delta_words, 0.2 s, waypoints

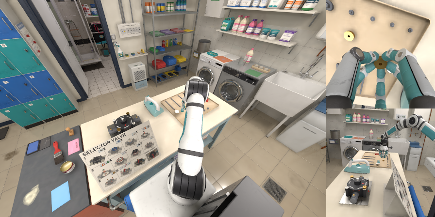R 224 752 773, 0 100 0, -100 0 9, 21, tips 0 -19 145, 17 -6 146, 10 15 145, -11 15 146, -17 -5 145. Base. Head -33 44. Camera 856, 0 70 71, 100 0 0

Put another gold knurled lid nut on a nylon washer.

R left 110 up 40 near 50 ccw 25 close 14t500516491i478508486m490484489r512480486l517506489 B500500500
